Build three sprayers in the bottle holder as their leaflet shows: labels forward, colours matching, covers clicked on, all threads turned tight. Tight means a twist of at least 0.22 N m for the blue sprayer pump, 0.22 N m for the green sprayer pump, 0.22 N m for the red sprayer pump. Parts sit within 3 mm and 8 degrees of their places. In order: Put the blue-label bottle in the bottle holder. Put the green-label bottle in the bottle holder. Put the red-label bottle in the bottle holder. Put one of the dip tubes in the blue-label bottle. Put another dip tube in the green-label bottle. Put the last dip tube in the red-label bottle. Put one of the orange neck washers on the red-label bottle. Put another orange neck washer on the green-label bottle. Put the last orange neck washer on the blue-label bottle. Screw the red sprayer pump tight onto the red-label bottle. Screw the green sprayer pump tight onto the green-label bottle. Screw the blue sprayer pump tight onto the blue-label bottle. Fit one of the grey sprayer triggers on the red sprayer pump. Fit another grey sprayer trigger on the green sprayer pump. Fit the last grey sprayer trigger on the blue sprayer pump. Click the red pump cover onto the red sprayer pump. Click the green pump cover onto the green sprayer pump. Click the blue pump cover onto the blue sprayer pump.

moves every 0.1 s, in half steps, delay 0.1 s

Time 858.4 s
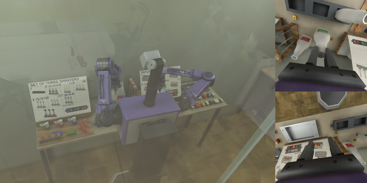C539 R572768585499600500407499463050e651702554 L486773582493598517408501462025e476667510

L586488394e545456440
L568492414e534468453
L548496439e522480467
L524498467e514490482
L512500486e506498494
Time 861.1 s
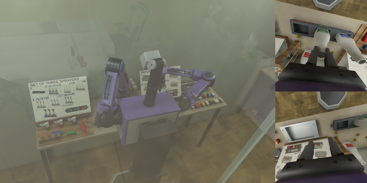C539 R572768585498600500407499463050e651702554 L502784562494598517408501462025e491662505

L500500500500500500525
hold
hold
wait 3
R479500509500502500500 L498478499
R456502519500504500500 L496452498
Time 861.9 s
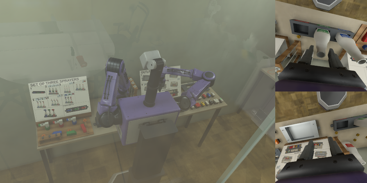C539 R572768585498600500407499463050e651702554 L502784562494598517408501462050e491662505

R418504536500506500500 L487416495
R389506547500508500500 L469402486498500499500
R365506558500510500500e361466569 L429430467496500498500
R354506561500510500500e351482563 L394476448492500498500
R353508564500510500500e347498553 L367518434490500497500
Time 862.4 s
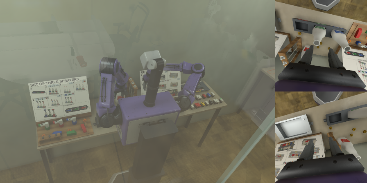C539 R552770594500600500405499468050e632694565 L495768558494599516408501462050e483655494

R353508564502510501500e347508541 L362532431490500497500
R354508565502512501500e347520528 L361536429492500498500
R355506564502512501500e344532517 L361536429492500498500
R359508561502512501500 L362538427492500498500
R365506558501510503500 L363540430492500498500
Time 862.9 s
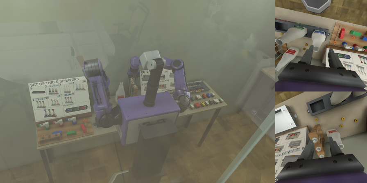C539 R521771609501600499403501476050e598696574 L466775544497599510407501462050e464655485

R391506548503508504500 L363544430492500498500e419528466
R420504535 L363548430491500500500e419534464
R457502520504504502500 L365548430491500500500e421540465
L367548431493500501500e426542465
L369546431493500501500e431544463
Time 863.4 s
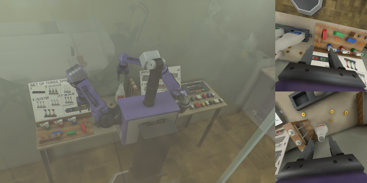C539 R501772617500600499402500481050e571706571 L436785529500600505407501462050e445662477

L376546434493500501500
L399538447493500501500
L425528462
L458514477
L481506490
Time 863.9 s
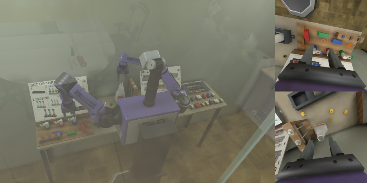C539 R501772617500600500402500481050e571706570 L414793517501600501407501463050e433671470

hold
hold
hold
R500520500500498500500
R500540500500496500500
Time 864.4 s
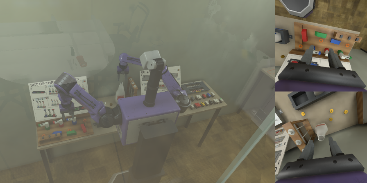C539 R501772617500600500402500481050e571706570 L412793517500600500407500463050e432671469

R500554500
R500554500
R502550501
R500544500
R500530500
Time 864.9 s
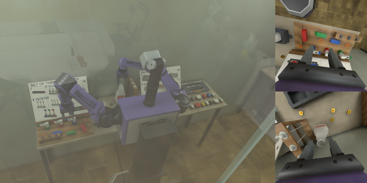C539 R502783617500600500402500479050e570711571 L412793517500600500407500463050e432671469

hold
hold
hold
R501498498500500500460
R501498498500500500460
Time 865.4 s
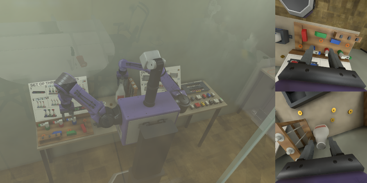C539 R501786617500600500402500479049e569713571 L412793517500600500407500463050e432671469

R500500500500500500465
hold
R500500500
hold
hold
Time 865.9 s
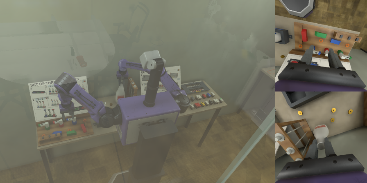C539 R501786617500600500402500479025e569713571 L412793517500600500407500463050e432671469

hold
R501480498e507498504
R506460489500498500500e517480507
R522448459500496500500
R540452420500492500500
R561460390498488499500e604416510
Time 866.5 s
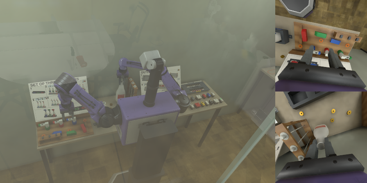C539 R502781615500600501402500478025e573709572 L412793517500600500407500463050e432671469

R575466377498486499500e609426504
R585470378498486499500e608438496
R591474383498488499500e606444488
R593480389496488498500e602454484
R588486398496488498500e591466483
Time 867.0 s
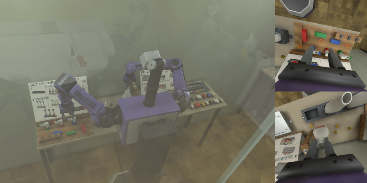C539 R518774590499600502405499470025e596693572 L412793517500600500407500463050e432672469

R572492416496490498500e569478485
R552496440498492499500e550488488
R529498468
R512500486
hold
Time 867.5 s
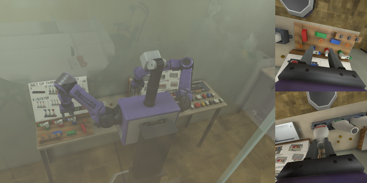C539 R532771573499600501407499463025e611688569 L413793516500600500407500463050e432671469

hold
hold
R503510499
R501520498
R500528500
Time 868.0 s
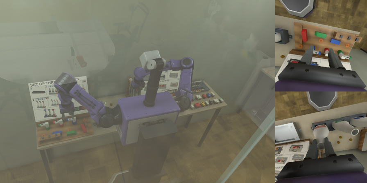C539 R532772573499600500407499463025e612688569 L412793517500600500407500463050e432671469

R499526502
R500518500
hold
R501502498
hold
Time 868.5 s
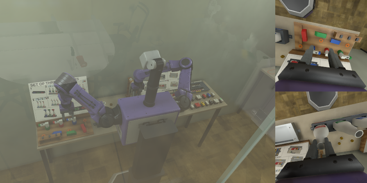C539 R532777573499600500407499463025e610689570 L412793517500600500407500463050e432671469

hold
R500512500
R500524500
R500534500
R500534500e493518510
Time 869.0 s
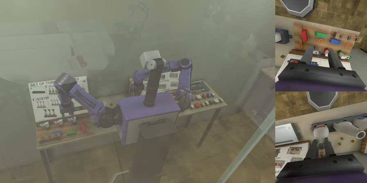C539 R533779573499600500407499463025e610690570 L412793517500600500407500463050e432671469

R500528500e495518509
R502522501
R502512501
hold
hold
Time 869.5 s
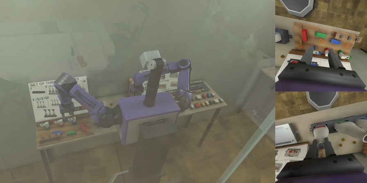C539 R533784573499600500407499463025e609693572 L412793517500600500407500463050e432671470

hold
R500500500500502500525
hold
hold
hold
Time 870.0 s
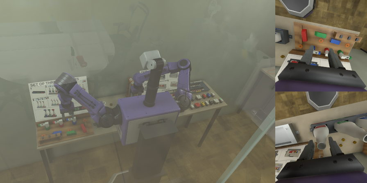C539 R533784573499600500407499464050e609693572 L412793517500600500407500463050e432671470

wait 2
R500484500
R500462500
R500430504e513472484
R499412515500498500484e519468481
R497430553e512486490
R496462593e495508504
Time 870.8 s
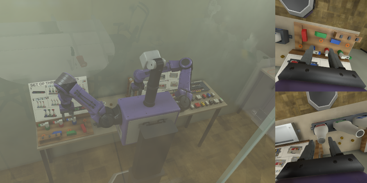C539 R533775574499600500407499463034e611689570 L412793517500600500407500463050e432671469

R495496624499500497500e483526516
R494510635e473536522
R492516630e466538521
R493514616e466536518
R495510590e470530514
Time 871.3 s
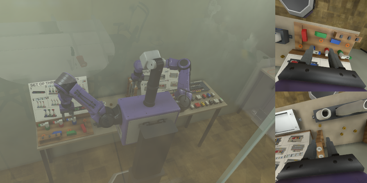C539 R531771598500600499407500463034e608693572 L412793517500600500407500463050e432671470

R498508564
R499506536
hold
hold
hold
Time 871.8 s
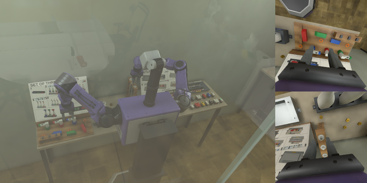C539 R531773612500600500407500463034e603698574 L412793517500600500407500463050e432671469

R500516500
R499534502
R499548502
R499546502
R500530500
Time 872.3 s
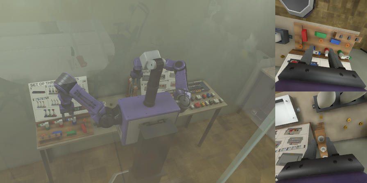C539 R530777612500600500407500463034e602700575 L412793516500600500407500463050e432671469

R500514500
hold
hold
R500500500500500500496
hold
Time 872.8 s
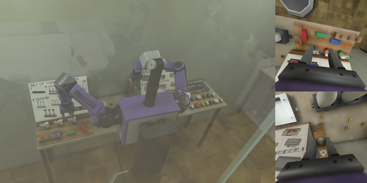C539 R530781612500600500407500463034e602701575 L412793516500600500407500463050e432671469

R500500500500500500496
hold
R500498500500500500496
hold
R502500501500500500496
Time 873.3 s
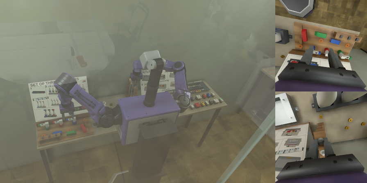C539 R530781612500600500407500463023e602701575 L412793517500600500407500463050e432671469

hold
R501500498500500500496
hold
R500498500500500500496
hold
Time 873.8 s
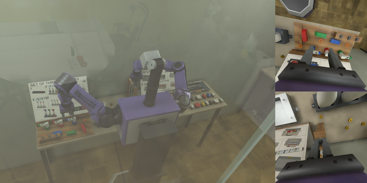C539 R530781612500600500407500463015e602701575 L412793517500600500407500463050e432671469

R500500500500500500497
hold
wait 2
Re504508502
Re511522506
Re516536508
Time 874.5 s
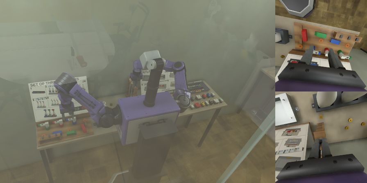C539 R530781612500600500407500463011e602701575 L412793517500600500407500463050e432671469

Re518544509
R502500501e516548508
R502482501
R500458500
R500420500
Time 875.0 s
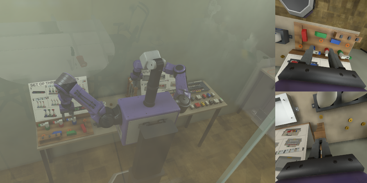C539 R531781612500600500407500463011e605710577 L413793517500600500407500463050e432672469

R498386499
R500360500e500438484
R500348500e496438482
R501346498e491438479
R498344499e482434474
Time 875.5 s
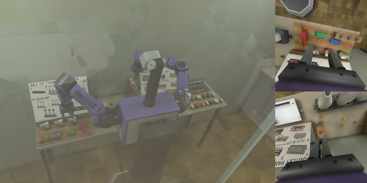C539 R531757612500600500407500463011e606699574 L412793516500600500407500463050e432671469

R497344496e474434473
R494346494e465436468
R470378466e460444469
R438424433e450454471
R409468402e445466475
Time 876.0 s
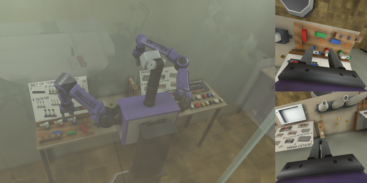C539 R529724611500600500407500463011e600685568 L412793517500600500407500463050e432672469

R395496390e440474477
R393508386e435480477
R394512385e430484474
R395512386e424486469
R395510386e418490463
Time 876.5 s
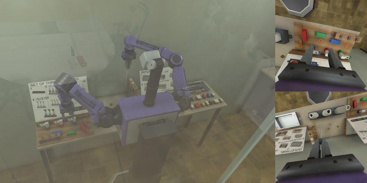C539 R508721588501600500407501463011e587678563 L412793517500600500407500463050e432671469

R395510386e412494458
R394510385e407500453
R396510388e406506448
R401510393e407516449
R417510413e422520452
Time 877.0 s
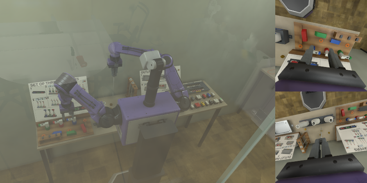C539 R485723563501600500407501463011e567677553 L412793517500600500407500463050e432671469

R438508433e439522465
R465504463e467514480
Re484510496
R498500499
hold
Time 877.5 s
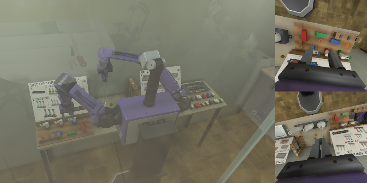C539 R472724549501600500407501463011e555681546 L412793516500600500407500463050e432671469

hold
R500522500
R500548500
R500584500
R501606503e504532531
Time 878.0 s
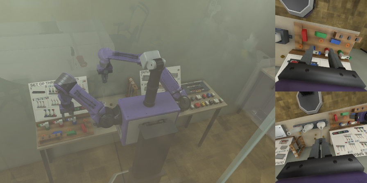C539 R472728549500600500407500463011e555682547 L412793516500600500407500463050e432671469

R502624501e500542534
R502628501e498546533
R500628500e495548527
R500626500e491550522
R501616498e491546518
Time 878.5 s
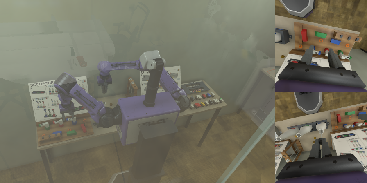C539 R472754550501600500407501463011e555690554 L412793517500600500407500463050e432671469

R501600498e492542514
R500574500
R500552500
R500534500
R501524498
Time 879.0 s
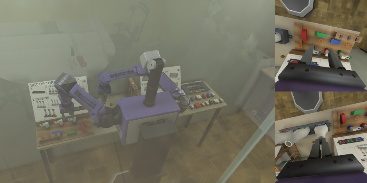C539 R472774549500600500407500463011e553699556 L412793517500600500407500463050e432671469

R503516499
hold
hold
R500500500
hold
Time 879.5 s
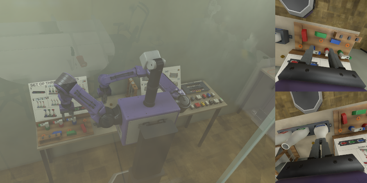C539 R472778549500600500407500463011e553700557 L412793517500600500407500463050e432671469

R500500500500500500523
hold
hold
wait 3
R500480500
R503460506
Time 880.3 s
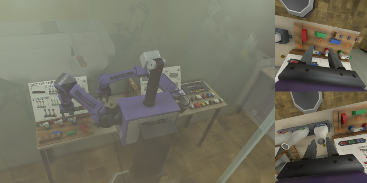C539 R472778549500600500407500463034e553700557 L412793517500600500407500463050e432671469

R522450532e527480517
R546458563e552482534
R571478597e573488550
R583494612e581494552
R588504619e584504551
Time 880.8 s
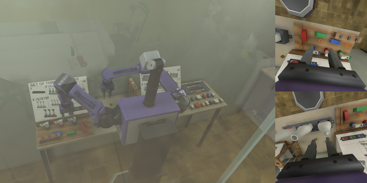C539 R478770558500600500407500463034e560697561 L412793516500600500407500463050e432672469

R588506619e582510546
R588506619e580512540
R588506619e575514533
R588506619e571516529
R589506622e565520523
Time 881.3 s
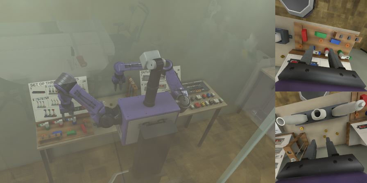C539 R497771584500600500407500463034e579698571 L412793517500600500407500463050e432671469

R588506619e559522520
R588506619e552524517
R584504615e544520512
R579506608e534522509
R563504586e521518507
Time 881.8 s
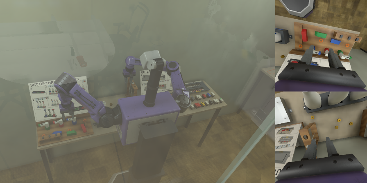C539 R517772610500600500407500463034e592703575 L412793517500600500407500463050e432671469

R546504563e513516505
R523500533
hold
hold
R500500500
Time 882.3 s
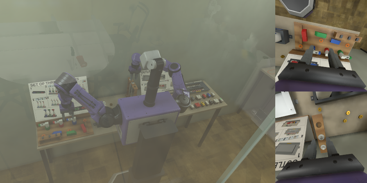C539 R526773623500600500407500463034e595706576 L413793517500600500407500463050e432671470

hold
R500504500
R500518500
R498534499
R498546499
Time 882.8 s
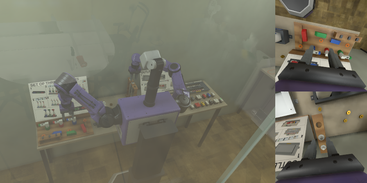C539 R526774623500600500407500463034e595706576 L412793517500600500407500463050e432671470

R498544499
R500530500
hold
hold
R500500500
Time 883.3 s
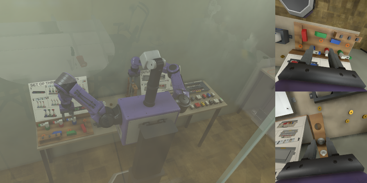C539 R526781623500600500407500463034e594709577 L412793517500600500407500463050e432671470

R500500500500500500496
hold
R500500500500500500496
hold
R500498500500500500496
hold
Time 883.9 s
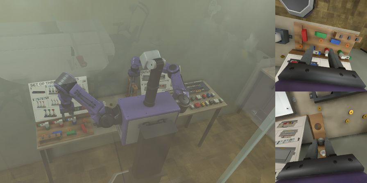C539 R526781623500600500407500463026e594709577 L412793517500600500407500463050e432671470

R500500500500500500496
hold
R500500500500500500496
hold
R500500500500500500496
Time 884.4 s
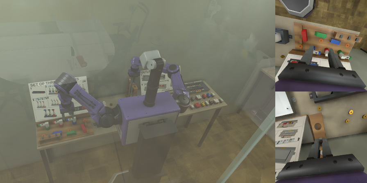C539 R526781623500600500407500463014e594709577 L412793517500600500407500463050e432671470

hold
R500500500500500500497
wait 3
R501478498
R501452498e508486498
R500412500
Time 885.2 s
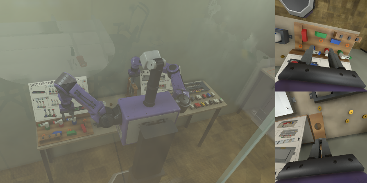C539 R526781623500600500407500463011e594709577 L412793517500600500407500463050e432671470

R500384500
R502358501
R501350498e492438480
R501346498e484442478
R500346500e474446477
